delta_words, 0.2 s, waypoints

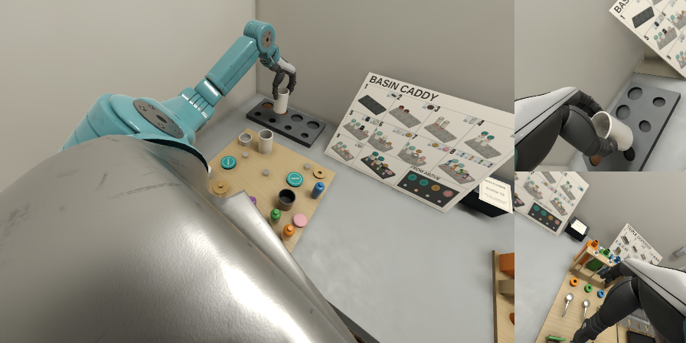R 536 337 -155, 1 100 0, 83 -1 56, 96, tips 15 -12 123, 21 106 124, 4 106 125. L 98 376 626, 0 100 -1, -81 -1 -59, 47, tips 15 -14 124, 21 -76 126, 4 -76 125. Base. Camera 538, 0 82 57, 100 0 0

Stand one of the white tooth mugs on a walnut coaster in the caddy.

R right 0 L right 13 down 19 away 46 ccw 9 close 15t501478496i499515497m500508498
